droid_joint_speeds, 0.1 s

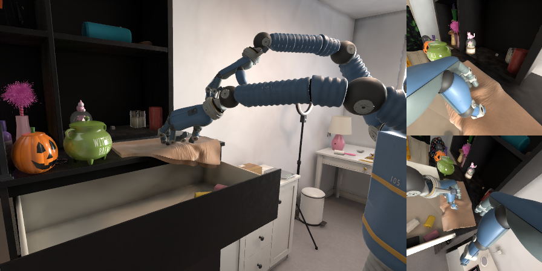R joints 151 2 18 63 -22 -55 19, 820 -171 1445, 0 0 -100, 100 0 0, 154, tips 26 -17 196, 37 167 199, 7 168 200, -22 168 194. L joints 117 -3 39 40 -51 -31 68, 1036 -35 1285, 28 -51 -81, -93 -34 -11, 75, tips 31 -14 198, 41 -110 200, 12 -120 200, -18 -65 106. Torso joints 323. Camera 827 985 1510, 10 -98 -19, -99 -10 2

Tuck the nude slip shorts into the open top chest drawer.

[0.00, 0.00, 0.00, 0.00, 0.00, 0.00, 0.00, 0.00, 0.000, 0.000, 0.000, 0.000, 0.000, 0.000, 0.000, 0.000, 0.000, 0.000, 0.000, 0.000, 0.00, 0.00, 0.00, 0.00, 0.00, 0.00, 0.00, 0.64, 0.001, -0.010, -0.001, 0.000, 0.013, 0.000, -0.008, 0.013, 0.005, 0.000, 0.000, 0.000, 0.000]
